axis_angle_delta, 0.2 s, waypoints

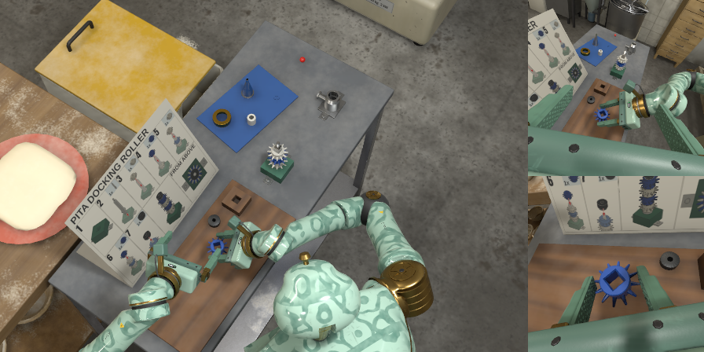R 451 36 106, 55 50 -67, 67 -74 -1, 55. L 395 118 355, 50 -71 -50, -80 -60 5, 110. Base. Camera -189 287 1910, 37 -23 -90, -53 -85 0

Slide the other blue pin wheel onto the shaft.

right position: 2.7 -4.9 1.8; rotation: -0.07 -0.04 -1.00 8.5; gripper: 4.3
left position: 0.0 0.0 0.0; rotation: 0.89 -0.22 0.40 0.1
base: 0.0 0.0 0.0
